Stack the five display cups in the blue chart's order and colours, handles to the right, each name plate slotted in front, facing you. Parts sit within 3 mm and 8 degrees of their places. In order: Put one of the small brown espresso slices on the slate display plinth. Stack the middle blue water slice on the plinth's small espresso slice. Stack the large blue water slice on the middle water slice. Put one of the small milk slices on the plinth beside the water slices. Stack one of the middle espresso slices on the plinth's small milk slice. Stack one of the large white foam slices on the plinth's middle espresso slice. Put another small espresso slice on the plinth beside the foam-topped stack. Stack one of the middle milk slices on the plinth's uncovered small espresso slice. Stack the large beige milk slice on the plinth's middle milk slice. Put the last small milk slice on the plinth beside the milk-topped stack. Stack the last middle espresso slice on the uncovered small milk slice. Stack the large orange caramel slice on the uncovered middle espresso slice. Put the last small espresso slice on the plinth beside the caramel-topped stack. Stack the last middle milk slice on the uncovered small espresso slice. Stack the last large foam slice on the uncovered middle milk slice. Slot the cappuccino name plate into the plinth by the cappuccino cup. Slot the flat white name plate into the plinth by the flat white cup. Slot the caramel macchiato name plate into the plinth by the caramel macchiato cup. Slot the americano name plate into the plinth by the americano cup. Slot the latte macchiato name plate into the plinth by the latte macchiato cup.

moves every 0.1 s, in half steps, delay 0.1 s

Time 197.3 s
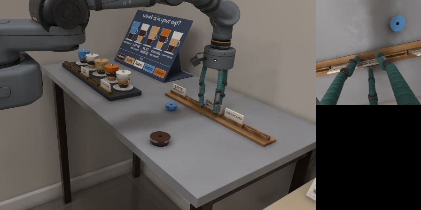C523 R551601491500600500409500540055e505506461

hold
R500500500499500502461
hold
hold
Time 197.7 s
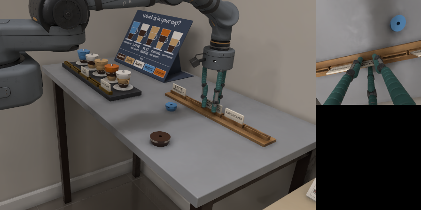C523 R551601491500600500409500540036e505506461

hold
hold
hold
hold
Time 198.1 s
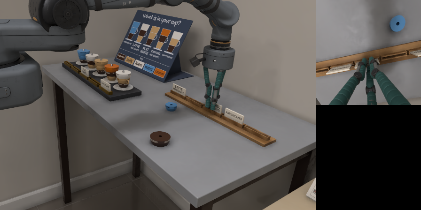C523 R551601491499600500409500540011e505506461

hold
hold
hold
R500488500
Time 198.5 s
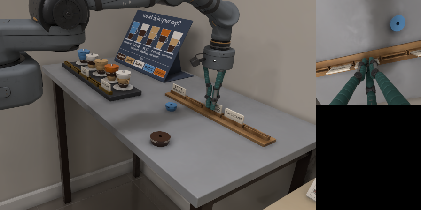C523 R551601491500600500409500540010e505506461

R500474500
R497454501
R489440504
R468428515
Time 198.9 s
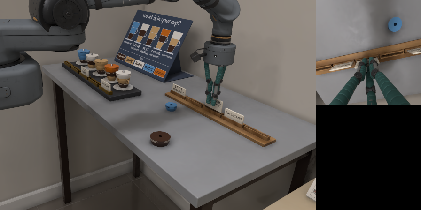C523 R551595491500600500409500541009e504503461

R443426525
R421436537502500501500
R410454542501500503500e449442508
R406470545e449458512
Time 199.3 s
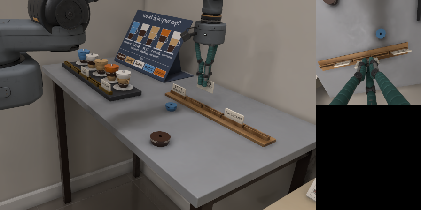C523 R540580497500600501409500540009e496487461

R405480546501500503500
R402488547
R400492548501500503500
R400494548501500503500
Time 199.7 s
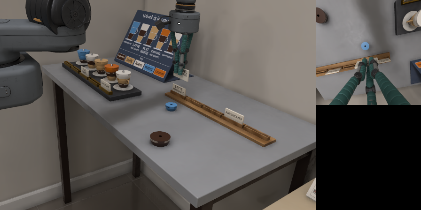C523 R520575507500600502409499541009e485478464

R400498548501502503500
R401500546
R402500547501500503500
R402500547
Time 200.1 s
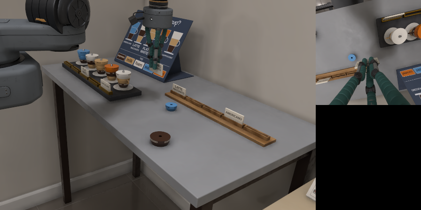C523 R498575517499600502409498541009e473474470

R402500549
R402502549502500501500
R401506546504500502500
R402508547
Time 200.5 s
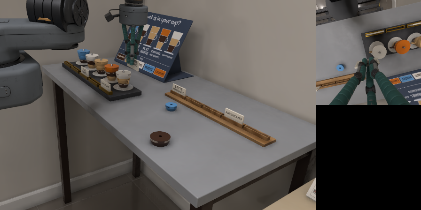C523 R477575528498600503409497541009e462472477

R403512545501500503500
R402518547
R405526546502500501500
R417538541
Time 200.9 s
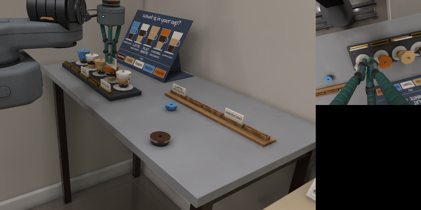C523 R455578538497600504409496541009e450474485

R432546533504502502500
R458546521
R484540510
R496530503
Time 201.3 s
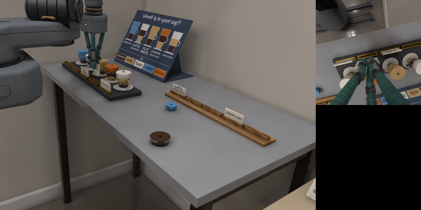C523 R440587545497600505409495542009e442480493

R500520500
R501510498e504512497
hold
hold
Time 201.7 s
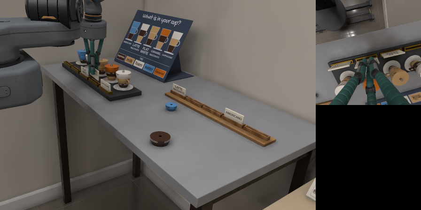C523 R440592546496600505409494542009e442484494

hold
R500502500
hold
hold
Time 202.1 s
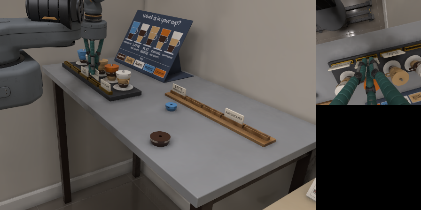C523 R440592546496600505409494542009e442484494

hold
R499506502
R499514502
R499516502
R499514502
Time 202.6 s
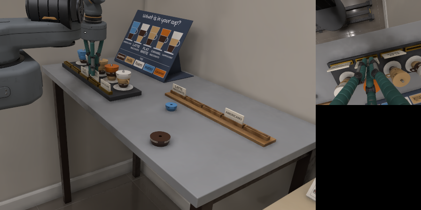C523 R440594546496600505409494542009e442485495

R502508496
R504504493
R503506495
R501508498
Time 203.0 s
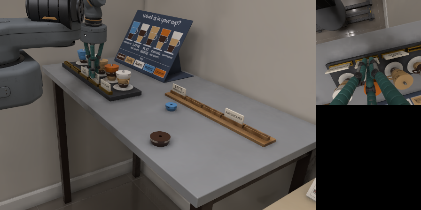C523 R440596545496600505409494542009e442486495

R500512500495500497500
R499514502492500494500
R499512502494500495500
R499508502496500496522
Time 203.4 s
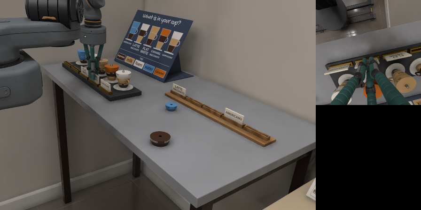C523 R440598545498600502409498542009e441488497

hold
hold
hold
hold
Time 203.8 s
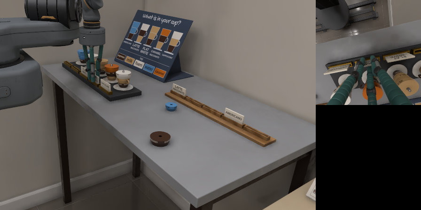C523 R440599546500600500409500542026e439489499

hold
hold
hold
hold
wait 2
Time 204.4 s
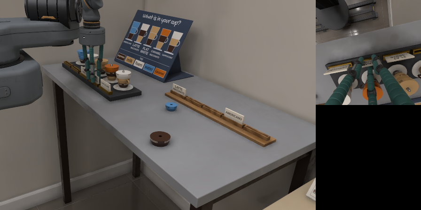C523 R440599546500600500409500542031e439489499

R500484500
R503464499
R516442490
R536428478500500500540
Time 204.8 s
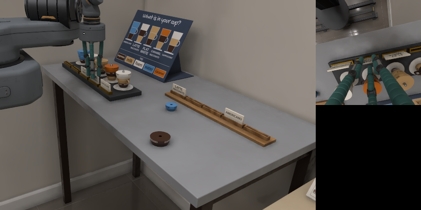C523 R440594545500600500409500542031e440487498

R563436464500500500540
R580454453500500500540
R589472448498500499540
R591482447498498499540
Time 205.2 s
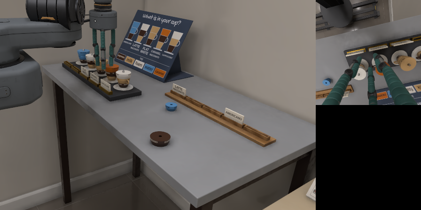C523 R454581537500600501409500542049e447477488

R592488446498500499540
R594492446500500500534
R594494446
R592498446
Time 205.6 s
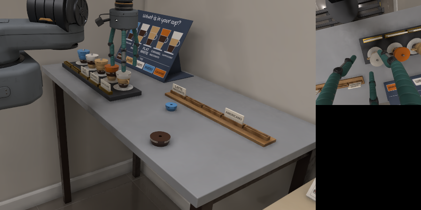C523 R475579525500600501409500541084e458473478

R592500446499500497500
R594500446
R594500446
R594500446
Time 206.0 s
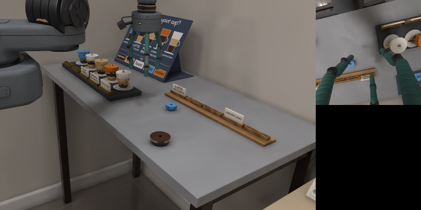C523 R495578513501600501409501541096e470472470

R592500446
R592500446501500498500
R592500446
R594500446
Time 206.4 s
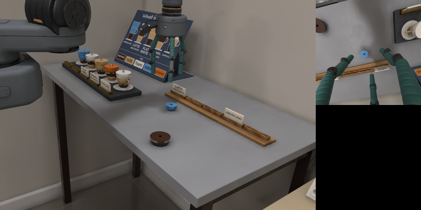C523 R515578501501600501409501541096e481474462

R594502446
R594504446499500497500
R594506446
R592506446501498498500
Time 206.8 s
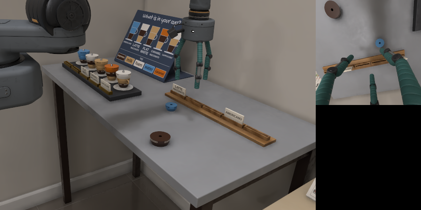C523 R535579489501600501409501541096e492478456

R592510446
R591516447
R586524454
R574530459500500496500
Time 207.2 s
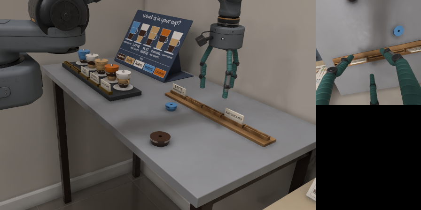C523 R555582477501600502408500540096e503488450

R549532473
R524532488
R509526500
R505520503
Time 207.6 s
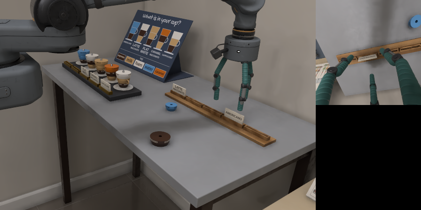C523 R564589472502600502408501540096e510499447

R504510502
R500504500
hold
hold
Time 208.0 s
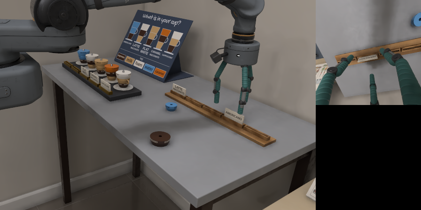C523 R564591472503600502408502540096e510501448

hold
hold
R500512500502500501460
R500524500502500501460
R503538499500500500460
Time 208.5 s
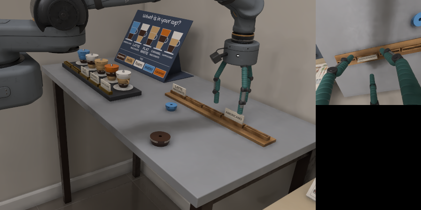C523 R564592472503600502408502540095e510501448

R504544502500500500460
R501534503500500500460
R502520501500500500468
R500508500
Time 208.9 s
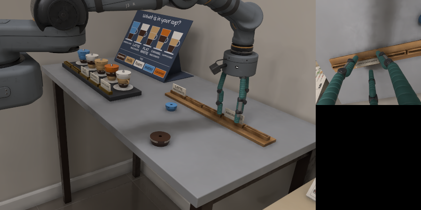C523 R565600472502600502408501540063e512507448

hold
hold
R500500500500500500460
hold
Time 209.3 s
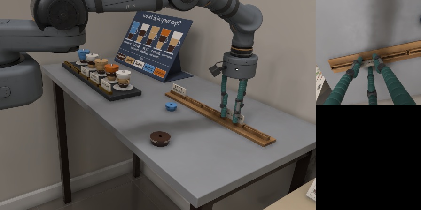C523 R565601472502600502408501540040e512508448

hold
hold
hold
hold
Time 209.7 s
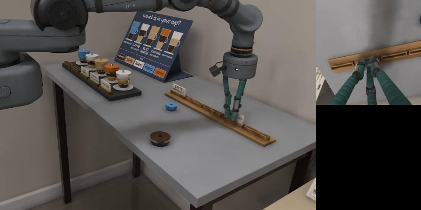C523 R564601472502600502408501540012e512508448

hold
hold
hold
hold
